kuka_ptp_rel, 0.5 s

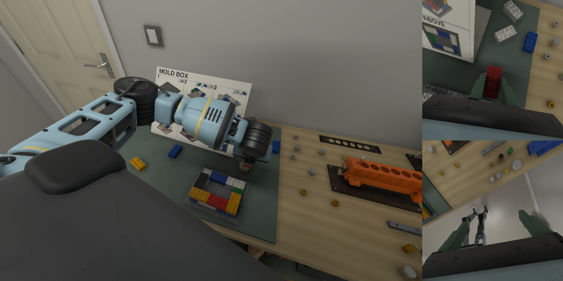R joints 129 68 -87 119 -70 106 -126, 368 -330 331, 0 0 -100, 0 -100 0, 110. L joints 99 30 -100 104 52 -80 -83, 532 140 88, 46 13 -88, 27 -96 0, 30. Torso joints 480. Base. Head 33 45. Camera 129 44 564, 59 38 -71, 54 -84 0

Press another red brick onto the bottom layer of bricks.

R: PTP_REL {A1 -0.06, A2 -0.02, A3 -0.03, A4 -0.05, A5 -0.04, A6 -0.03, A7 -0.05}
L: PTP_REL {A1 -0.98, A2 2.20, A3 -1.09, A4 18.20, A5 -3.25, A6 -7.85, A7 9.23}
L: GRIP(0.3)
